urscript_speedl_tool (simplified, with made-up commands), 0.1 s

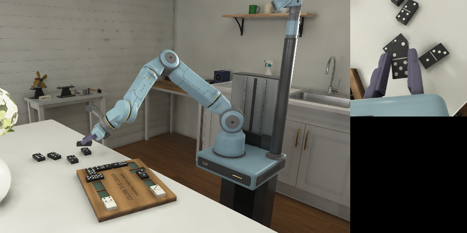R -345 411 1075, -81 58 -12, -13 3 99, 27. Base. Camera 488, 1 27 96, 100 -3 0

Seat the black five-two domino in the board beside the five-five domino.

speedl(in_tool([0.002, -0.184, -0.003, 1.01, -0.02, -0.64]), a=5)
rq_move(165)
set_base([0.000, 0.000, 0.00])
